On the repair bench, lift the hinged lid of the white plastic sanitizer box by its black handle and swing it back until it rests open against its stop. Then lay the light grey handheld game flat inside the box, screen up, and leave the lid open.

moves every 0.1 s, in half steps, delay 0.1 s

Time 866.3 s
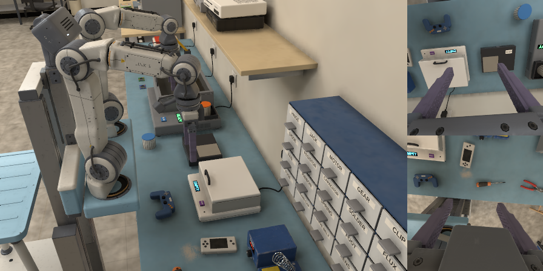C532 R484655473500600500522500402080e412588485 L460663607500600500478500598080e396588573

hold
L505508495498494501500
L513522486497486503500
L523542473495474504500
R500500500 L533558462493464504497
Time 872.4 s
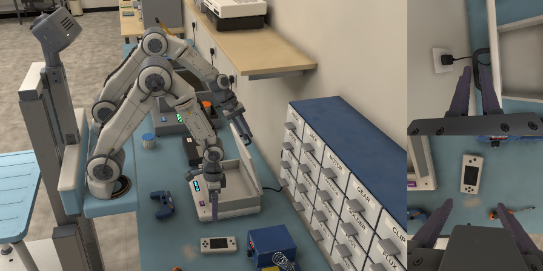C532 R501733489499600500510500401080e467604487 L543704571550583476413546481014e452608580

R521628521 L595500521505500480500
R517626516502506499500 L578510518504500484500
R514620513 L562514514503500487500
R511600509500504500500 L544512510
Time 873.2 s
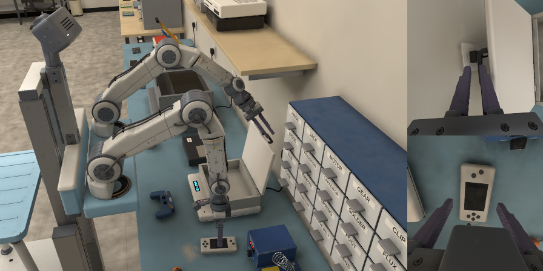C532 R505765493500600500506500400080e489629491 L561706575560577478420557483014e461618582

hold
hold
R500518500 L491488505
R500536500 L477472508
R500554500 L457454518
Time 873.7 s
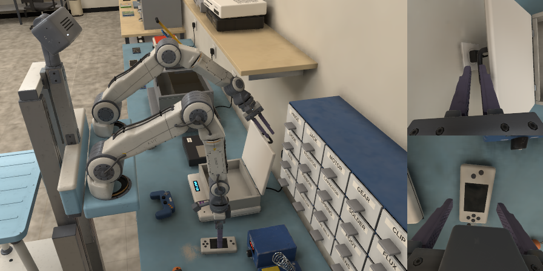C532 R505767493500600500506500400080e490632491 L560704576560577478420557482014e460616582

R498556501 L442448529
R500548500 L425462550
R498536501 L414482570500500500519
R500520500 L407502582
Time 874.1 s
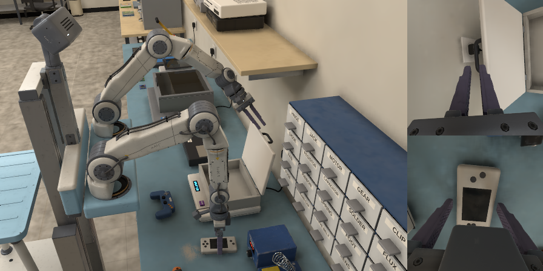C532 R505776493500600500506500400080e494639492 L548697583560577478420557482015e450608585

R500510500500500500486 L406512587500500500540
R500504500 L407518589500500500527
L407518589500500500524
R500492500 L410518586
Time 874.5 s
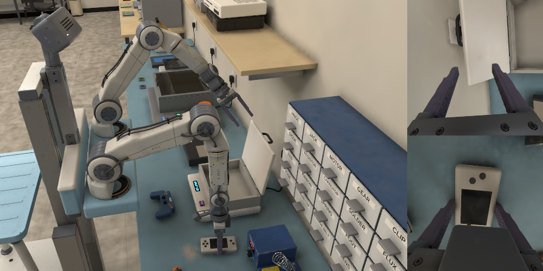C532 R505777493500600500506500400070e494640492 L532700598560577478420558482080e442603592

R500480500 L415516580
R500456500 L429514566
R498436501 L446510551
R502416506 L469506530
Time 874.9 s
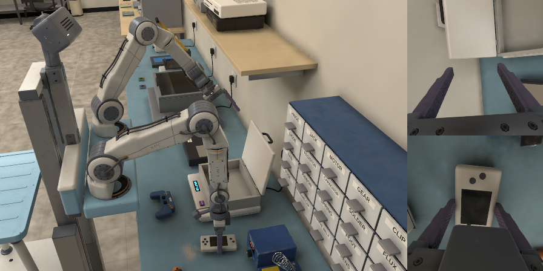C532 R505771493500600500506500400070e492635492 L520702610560577478420558482080e437601598

R501410512
R503420518
R502440520
R502466516
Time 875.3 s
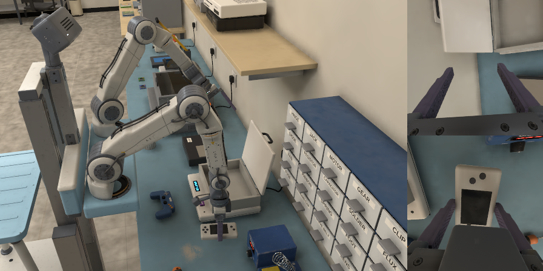C532 R506758496500600500506500400070e485623493 L518703612560577478420558482080e436601599

L500500500
hold
hold
hold
R501480510500498500500
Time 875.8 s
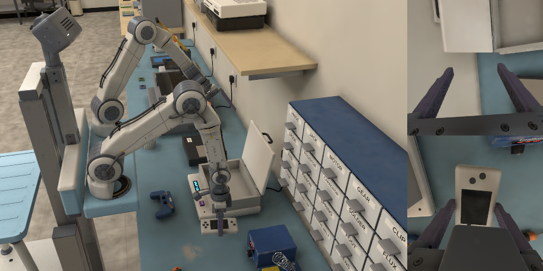C532 R506756497500600500506500400070e484622493 L518703612560577478420557482080e436601599

R503462524
R508452556500494500500
R512456586500494500500
R519468611500492500500
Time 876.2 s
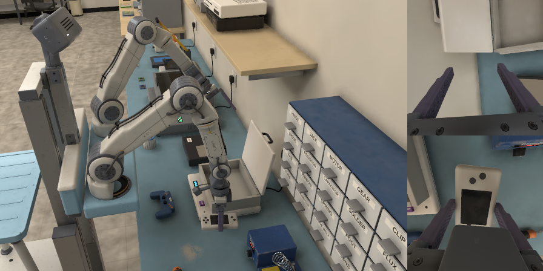C532 R507750502500600500508500400070e480618498 L518702612560577478420557482080e436601599

R520480623500492500500
R519490628500492500500
R519496628502490499500
R519496628502490499500
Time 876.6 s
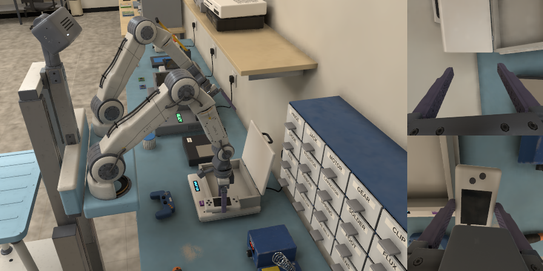C532 R510747523500600499512499401070e477620511 L518703612560577478420557482080e436601599

R519498628502492499500
R520502629500492500500
R519508628500492500500
R518522624502492499500
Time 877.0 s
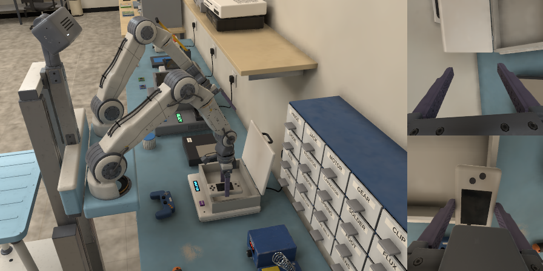C532 R514747545500600499518499402070e476626523 L518703612560577478420557482080e436601598

R518536615502492499500
R513556592
R510570564
R505572532
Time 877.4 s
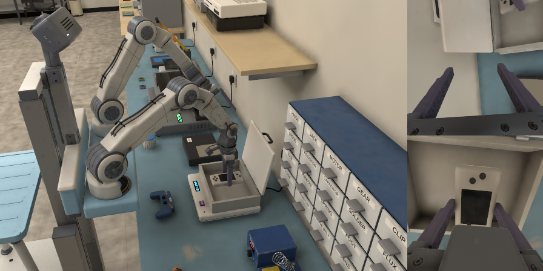C532 R516754564500600500522500402070e477639532 L518703612560577478420557482080e436601598

R501564512
R501546502
R500532500
R502516499
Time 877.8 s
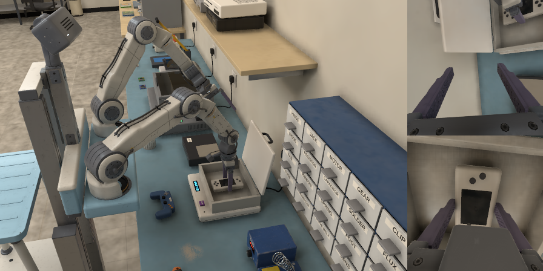C532 R517765566500600500522500402070e479647534 L518703612560577478420557482080e436601599

hold
R500502500
hold
hold
R500498500
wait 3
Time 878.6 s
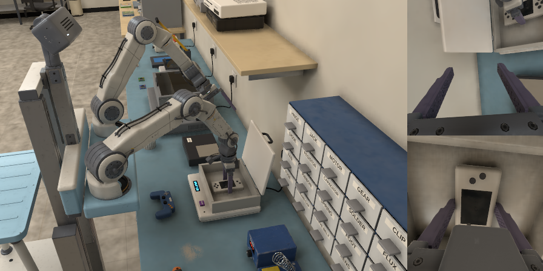C532 R517766566500600500522500402070e479648535 L518703612560577478420557482080e436601599

R500500500500500500510
hold
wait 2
R500494500
R500482500
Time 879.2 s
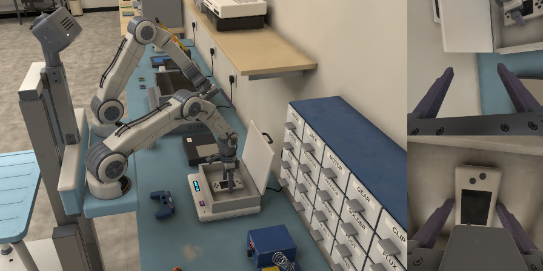C532 R517766566500600500522500402080e479648535 L518703612560577478420557482080e436601599

R500464500
R499438498
R498414499
R497396497
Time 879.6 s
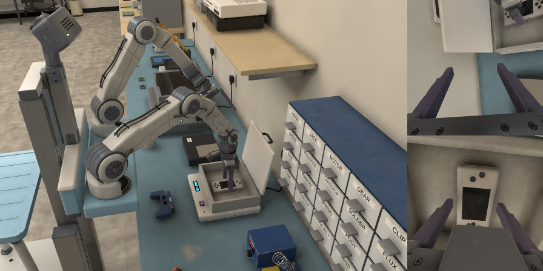C532 R517759566500600500522500402080e477641533 L518703612560577478420557482080e436601599

R491390490
R479392477
R466402460
R454420447
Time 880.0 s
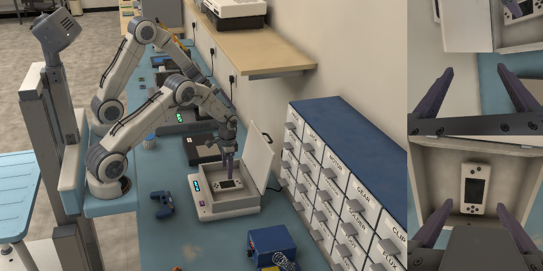C532 R515741564500600500522500402080e471626528 L518703612560577478420557482080e436601599

R451438443
R455456450
R467470464
hold
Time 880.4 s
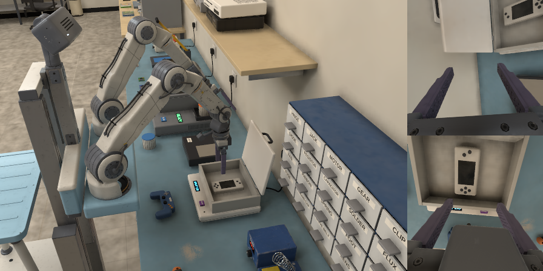C532 R507730555500600500522500402080e465614522 L518703612560577478420557482080e436601599

R493494491
hold
hold
hold
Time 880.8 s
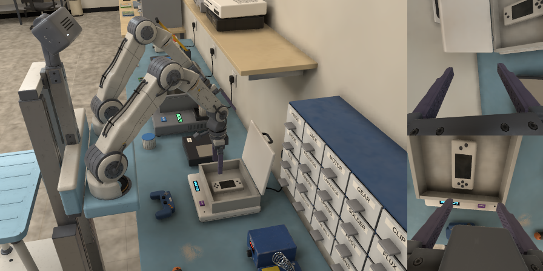C532 R506729553500600500522500402080e465613521 L518703612560577478420557482080e436601599

hold
hold
hold
hold
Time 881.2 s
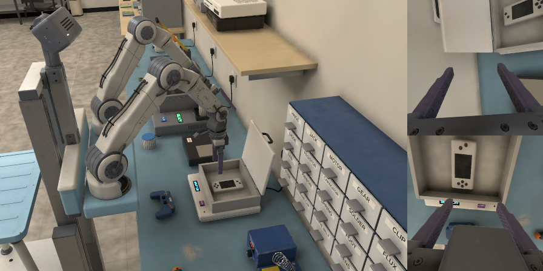C532 R506729553500600500522500402080e465613521 L518703612560577478420557482080e436601599

hold
hold
hold
hold
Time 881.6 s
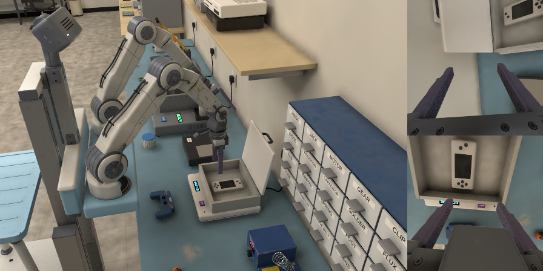C532 R506729553500600500522500402080e465613521 L518703612560577478420557482080e436601599

done
